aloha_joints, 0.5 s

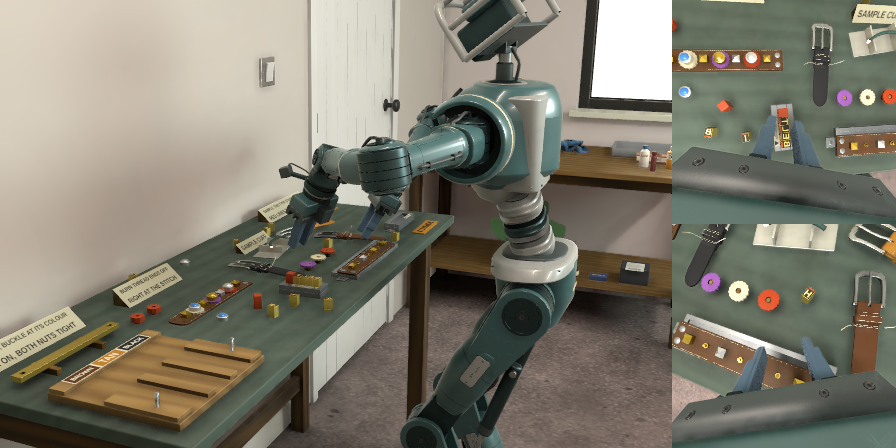R joints 77 36 -104 130 -141 70 72, 378 -50 59, 43 25 -87, 52 -85 2, 49. L joints 90 82 -101 133 -115 63 43, 399 289 124, 42 -11 -90, -25 -97 0, 23. Torso joints 404. Base. Camera -356 1813 632, 39 -88 -27, -92 -40 0
[1.571, 1.430, -1.758, 2.328, -2.002, 1.092, 0.750, 0.20, 1.348, 0.633, -1.815, 2.267, -2.462, 1.228, 1.265, 0.44, 0.404, 0.000, 0.000, 0.000]

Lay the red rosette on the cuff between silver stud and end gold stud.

[1.570, 1.430, -1.760, 2.327, -2.005, 1.089, 0.751, 0.20, 1.459, 0.614, -1.855, 2.086, -2.170, 0.935, 0.732, 0.44, 0.405, 0.000, 0.000, 0.000]
